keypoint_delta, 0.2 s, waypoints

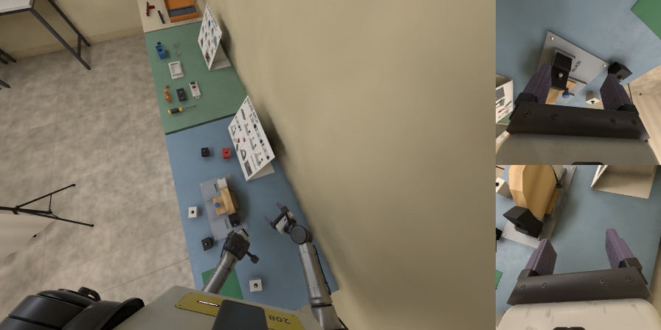R 125 843 87, -57 58 59, 72 0 69, 80. L -54 850 -31, -8 99 10, -78 0 -63, 80. Base. Head 10 68. Camera 1803, 0 93 37, 100 0 0

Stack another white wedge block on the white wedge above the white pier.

R500500500 L496499483526503470511503487
